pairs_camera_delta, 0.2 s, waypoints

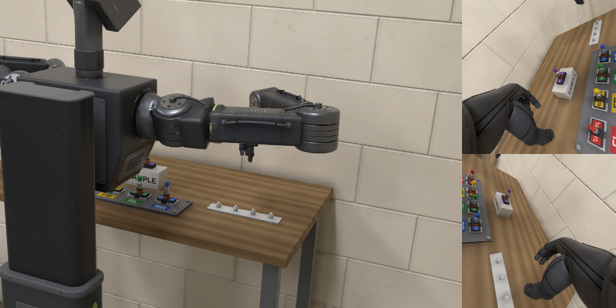R 46 2 1670, -5 95 31, -24 -31 92, 44, tips 13 11 104, 20 67 106, 6 67 106, -8 33 55, -18 33 50. L -437 -82 1843, -6 95 31, -83 13 -54, 28, tips 13 -11 104, 13 -68 105, 5 -37 62, -8 -33 55, -18 -33 50. Base. Camera 1567, 5 -95 -31

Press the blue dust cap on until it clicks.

done
